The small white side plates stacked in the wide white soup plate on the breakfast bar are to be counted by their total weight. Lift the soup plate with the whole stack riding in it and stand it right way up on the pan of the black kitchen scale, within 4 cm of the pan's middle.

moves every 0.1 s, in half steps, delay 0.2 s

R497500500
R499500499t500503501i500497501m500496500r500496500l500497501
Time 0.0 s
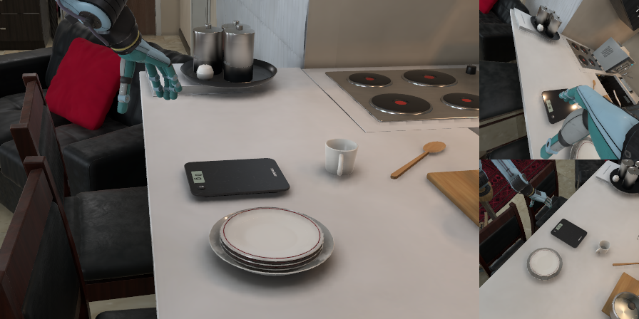C524 R457597540500600500556500583096t515488623i521606624m504606625r487607622l472604602e359500502

R501500496t500507501i500493501m500493500r500493500l500495503
R502500493t500510501i500490501m500490500r500490500l500493504
Rt500511500i500490500m500490500r500490500
Rt500510500i500490500m500489500r500490500l501494503
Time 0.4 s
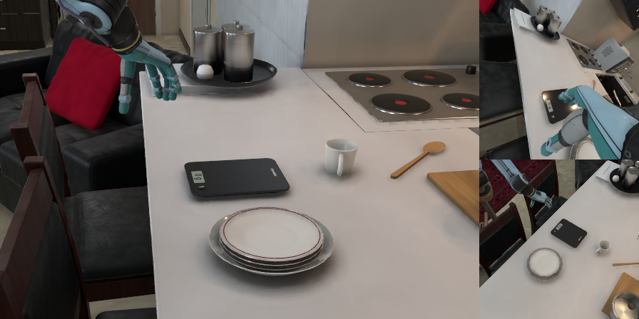C524 R457597539500600500556500583088t515495624i521598626m504599625r488599622l472600605e360500502

Rt500510500i500490500m500489500r500490500l501493503
Rt500510500i500490500m500489500r500489500l500491503
R497498500t500511500i500490500m500489500r500489500l500490501
Rt500506500i500498500m500499500r500495500l500493500
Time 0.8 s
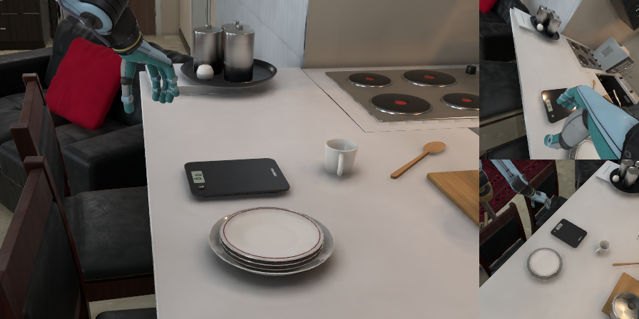C524 R457597539500600500556500583062t515508624i521585626m504585625r488586622l473590609e360500502

Rt500499500i500499500m500499500r500499500l500496500
R496500499t500499500i500498500m500498500r500498500l500501500
R497506497496496499500t500501500i500499500m500499500r500498500l500498500
R496514493490490498500t501516498i500492499m500497499
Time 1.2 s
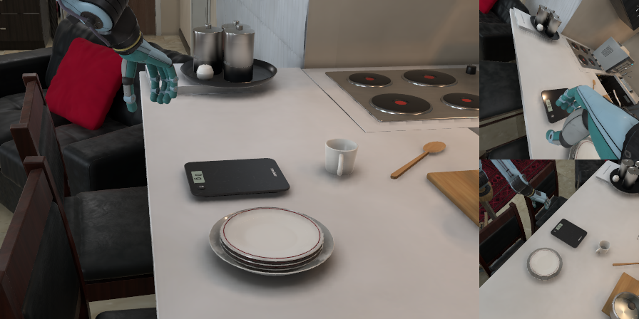C524 R457597539500600500556500583053t515512624i521580626m504581625r488580622l472583609e360500502

R495524489483482497500t500501500i500498500m500498500l500499500
R495536480476472498500t500502500i500498500l500499500
R495546474469462497500t499495500i500502500
R498556466462452495500t500498500e556518507
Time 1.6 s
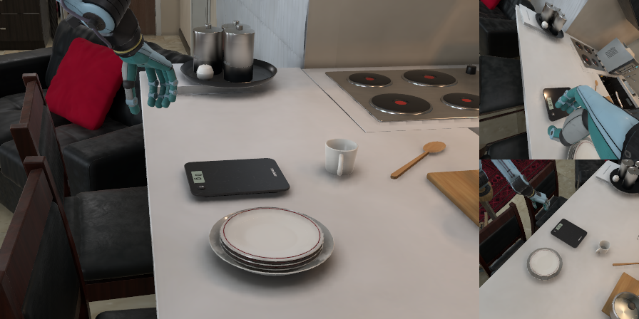C524 R457600538501600494551504586043t515519624i521576625m504578625r488579622l473581609e361500503

R501562460455442496500e562522507
R505566451449434496500i500501500e568524507
R512568444445428495500e571528510
R519566437443422496500e573532510
